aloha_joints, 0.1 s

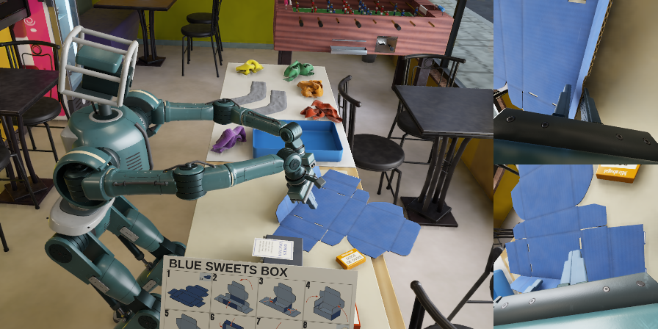R joints 98 4 -102 41 -83 61 -121, 703 -31 104, 44 19 -88, -28 -90 -33, 0. L joints 86 22 -82 55 81 -72 -81, 675 153 48, 32 -15 -93, -85 38 -36, 18. Torso joints 271. Base. Camera 626 -1171 964, -10 84 -54, 99 14 3
[1.504, 0.388, -1.437, 0.959, 1.411, -1.262, -1.418, 0.16, 1.718, 0.070, -1.782, 0.718, -1.444, 1.068, -2.118, 0.00, 0.271, 0.000, 0.000, 0.000]

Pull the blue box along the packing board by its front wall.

[1.502, 0.390, -1.438, 0.963, 1.409, -1.259, -1.415, 0.00, 1.717, 0.068, -1.782, 0.716, -1.445, 1.067, -2.119, 0.00, 0.271, 0.000, 0.000, 0.000]
